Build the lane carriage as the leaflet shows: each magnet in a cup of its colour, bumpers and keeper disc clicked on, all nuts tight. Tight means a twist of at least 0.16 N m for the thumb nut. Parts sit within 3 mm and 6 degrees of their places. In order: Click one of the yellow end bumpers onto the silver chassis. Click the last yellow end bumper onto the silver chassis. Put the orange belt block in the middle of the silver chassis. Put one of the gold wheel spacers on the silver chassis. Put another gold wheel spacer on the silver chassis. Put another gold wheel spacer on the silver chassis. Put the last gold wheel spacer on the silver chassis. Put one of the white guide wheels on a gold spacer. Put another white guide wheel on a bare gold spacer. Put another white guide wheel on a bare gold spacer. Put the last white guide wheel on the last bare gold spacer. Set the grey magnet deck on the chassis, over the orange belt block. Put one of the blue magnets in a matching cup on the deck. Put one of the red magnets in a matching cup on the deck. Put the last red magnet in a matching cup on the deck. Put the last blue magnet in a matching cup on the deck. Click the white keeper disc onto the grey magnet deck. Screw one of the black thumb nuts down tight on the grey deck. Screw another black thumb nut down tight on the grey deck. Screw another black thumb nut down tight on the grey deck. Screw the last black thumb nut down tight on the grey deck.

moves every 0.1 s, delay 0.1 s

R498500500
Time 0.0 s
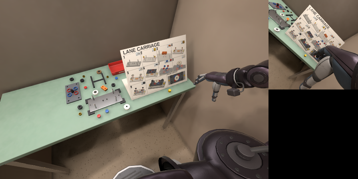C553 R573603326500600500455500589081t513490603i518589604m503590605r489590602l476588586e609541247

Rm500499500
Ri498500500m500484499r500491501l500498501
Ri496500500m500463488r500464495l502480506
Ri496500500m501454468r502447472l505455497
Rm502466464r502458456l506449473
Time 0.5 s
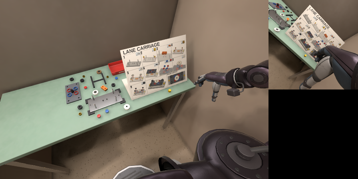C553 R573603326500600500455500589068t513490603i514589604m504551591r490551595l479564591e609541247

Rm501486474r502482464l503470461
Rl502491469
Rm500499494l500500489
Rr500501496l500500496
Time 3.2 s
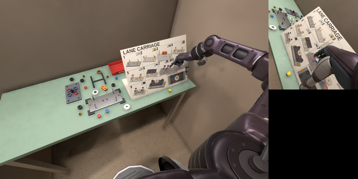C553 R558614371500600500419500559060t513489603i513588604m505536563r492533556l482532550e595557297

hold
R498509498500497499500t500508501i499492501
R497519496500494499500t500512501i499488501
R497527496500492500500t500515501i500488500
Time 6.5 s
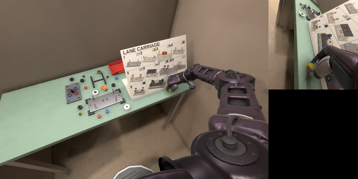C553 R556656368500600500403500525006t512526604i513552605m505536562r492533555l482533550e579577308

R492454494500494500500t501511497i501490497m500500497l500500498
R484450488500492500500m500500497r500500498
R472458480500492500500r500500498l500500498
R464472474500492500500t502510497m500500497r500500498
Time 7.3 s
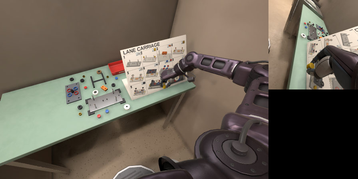C553 R540632356501600501400501509004t513527604i513552605m505537555r492533550l482534545e590564302

hold
R499499499m500501499r500501499l500501499
hold
hold
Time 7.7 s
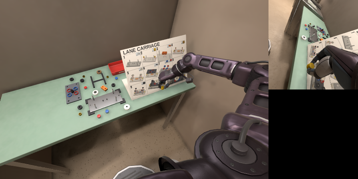C553 R538632355500600500400500508005t513527604i513552605m505537553r492535548l482535543e590564302

R500498499
R500493499r499501499e500493500
R499486499e500486500
R499479499e500480500
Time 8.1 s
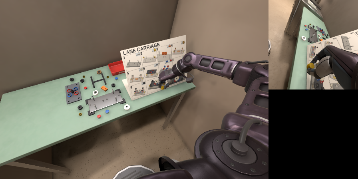C553 R538632355500600500400500508005t513527604i513552605m505538553r491535547l482536543e590565301

R499473499e501477499
R499472499e501476499
R499474499e500477500
R499477500e500477500
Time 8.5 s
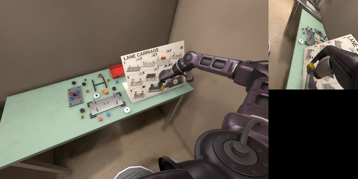C553 R538630355500600500400500508005t513527604i513552605m505538553r491536547l482536543e591563301

R499480500e499479501
R499479499e500479500
R499478499e500479500
R499478499e500479500
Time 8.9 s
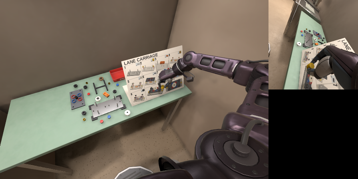C553 R538630355500600500400500508005t513527604i513552605m505538553r491536547l482536543e590564301

R499479499e500480500
R499481499e500481500
R499481499e500482500
R499485499e499483500
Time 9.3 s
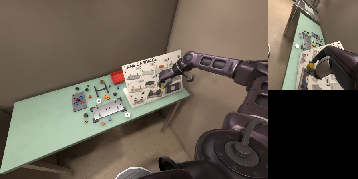C553 R538630355500600500400500508005t513527604i513552605m505538553r491536547l482536543e590564301

R499491499e498487501
hold
hold
hold
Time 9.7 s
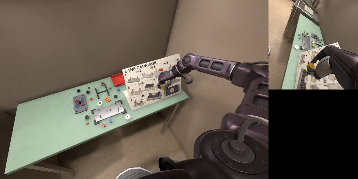C553 R538634355500600500400500508005t513527604i513552605m505538553r491536547l482536543e590565302

hold
hold
B501501500
B504507499
B509517499
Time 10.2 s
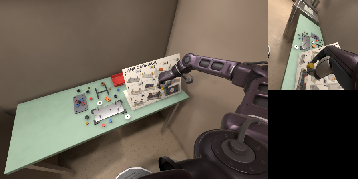C553 R538633355500600500400500508005t513527604i513552605m505538553r491536547l482536543e590565302

B514528498
B519537497
B524545497
B527551496
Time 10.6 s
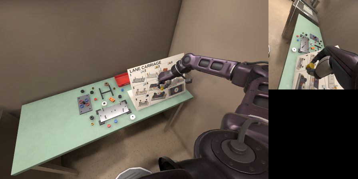C553 R537633355500600500400500508005t513527604i513552605m505538553r491536547l482536543e586564302

B529555496
B530557496
B530556496
B529554495
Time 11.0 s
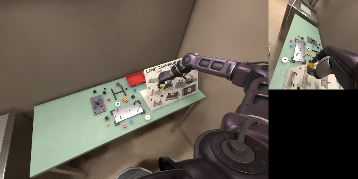C553 R538633355500600500400500508005t513527604i513552605m505538553r491536547l482536543e590564302

B526550496
B523544497
B519535497
B514526498
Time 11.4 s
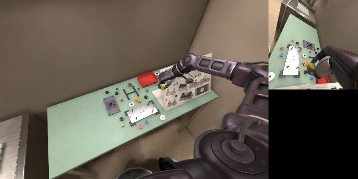C553 R539633355500600500400500508005t513527604i513552605m505538553r491536547l482536543e591565302

B508516499
hold
hold
hold
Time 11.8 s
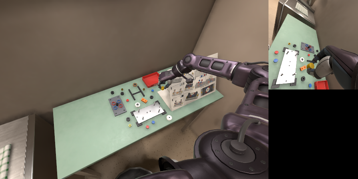C553 R539633355500600500400500508005t513527604i513552605m505538553r491536547l482536543e591564301

hold
hold
hold
hold
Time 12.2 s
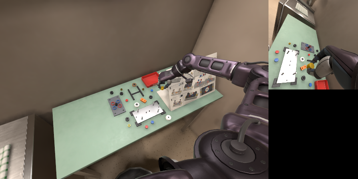C553 R538633355500600500400500508005t513527604i513552605m505538553r491536547l482536543e590564302

hold
hold
hold
hold
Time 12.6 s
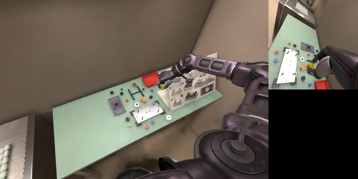C553 R538633355500600500400500508005t513527604i513552605m505538553r491536547l482536543e590564302

R488509494500497500500
R477519488500494500500
R467529482500492500500
R462533480500491500500
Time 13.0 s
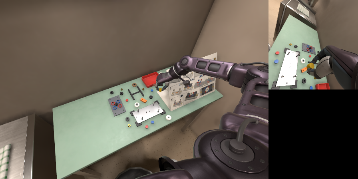C553 R534637353500600500400500504005t513527604i513552605m505538553r491536547l482536543e588566303

R459535478500489500500
R459535479501489500500
R460536479501490500500
R462537479500490500500e472524512
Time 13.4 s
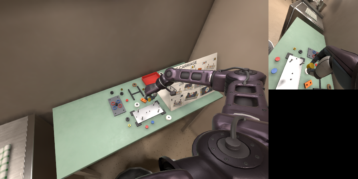C553 R516653344500600500401500488005t513527604i513552605m505538553r491536547l482536543e578577309

R465541481500489500500e468527511
R471543484500490500500e468529507
R481543489500493500500e472529501
R491538494501496500500e478526497
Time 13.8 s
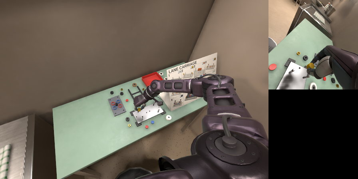C553 R504670337500600499403500474005t513527604i513552605m505538553r491536547l482536543e566588312

R498530498501498500500e484521496
R500522499
R500512499
hold
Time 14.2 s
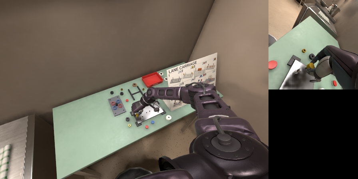C553 R503681336500600500404500472005t513527604i513552605m505538553r491536547l482536543e561594311

hold
hold
R499500499
R498501499t503509497i502489496r500501500
R497502499
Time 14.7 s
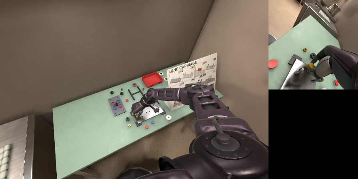C553 R503682336500600500404500472005t513527604i513552605m505538553r491536547l482536543e560595310

R498504499
R499505499
R500505499t500510497
R500505499
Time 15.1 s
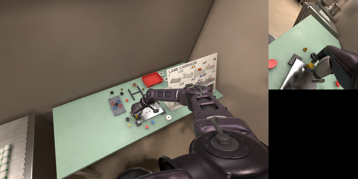C553 R502683336500600500404500472005t515526604i513550604m505538553r491536547l482536543e559597310

R499499500
hold
R500497500
hold
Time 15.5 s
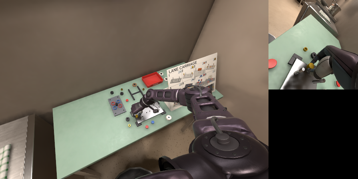C553 R502684336500600500404500472005t513526604i513551605m505538553r491536547l482536543e559597310

hold
hold
hold
hold
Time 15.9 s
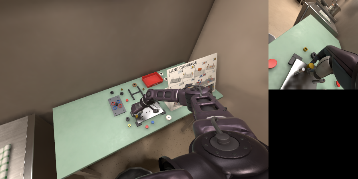C553 R502684336500600500404500472005t513527604i513551605m505538553r491536547l482536543e559597310

R500498499
R500498499498500499500
R499499500496500499500
R498500500495500499500
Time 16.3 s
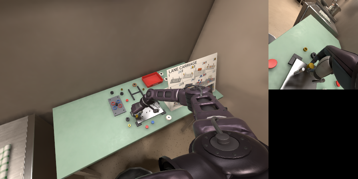C553 R502683336501600499404500472005t513526604i513551605m505538553r491536547l482536543e559596310

R498499500495500498500
R499499500496500498500
R499499500496500498500
R499500500497500499500
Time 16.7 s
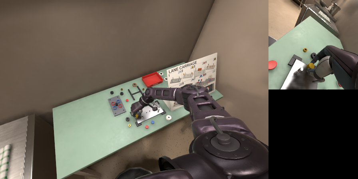C553 R502683336503600492404501472005t513526604i513551605m505538553r491536547l482536543e556597311

R499502499
R500504499
R500505499
R500504499
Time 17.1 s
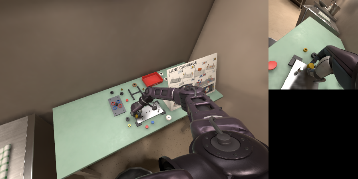C553 R502684336504599490404500472005t513527604i513551605m505538553r491536547l482536543e553598311

R500504499
R500503499
hold
hold
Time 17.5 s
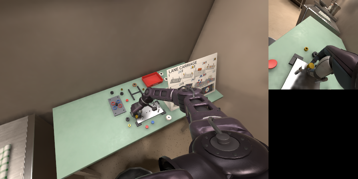C553 R502686336504599490404500472005t513526604i513551605m505538553r491536547l482536543e552599310

Rt501509498i501492498
R500500499500499500500t500503499i500497499
R500499499t500499500i500501500
Rt500497500i500503500
R499497499t500495500i500504500
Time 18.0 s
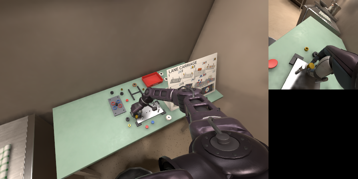C553 R502686336504599490404500471007t513525604i513553605m505538553r491536547l482536543e552599310

R499495499t500494500i500507500m500499504r500500502l500499501
R499490499m500500505r500498505l501498503
R501487499m500500505r501497504l501497504
R505489500503500501500m500500505r500499504l500499504
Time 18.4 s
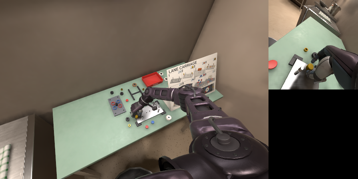C553 R502684336504599490404501471015t513520604i513559605m505537556r491536549l482534544e554598311

R510493501506500502500r500501503
R512497501507501502500m500500503r500500503l500500502
R512499500507501502500r500500502
R507502500l500500501
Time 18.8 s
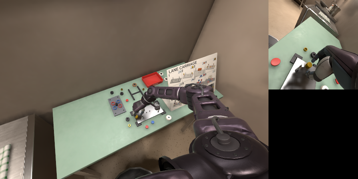C553 R505681337502600496404501471017t513519604i513560605m505537561r492535554l482533548e560595310

R503505500502500501500r500500501l500500501
R499506499
R499507499
R500508499t500499501i499501501
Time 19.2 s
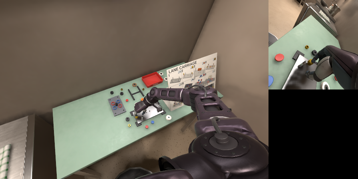C553 R507682338500600500404500472017t513519604i513559605m505537562r492534555l482533550e562596309

R501510499i499502501
Ri499503501
Ri499504502
hold
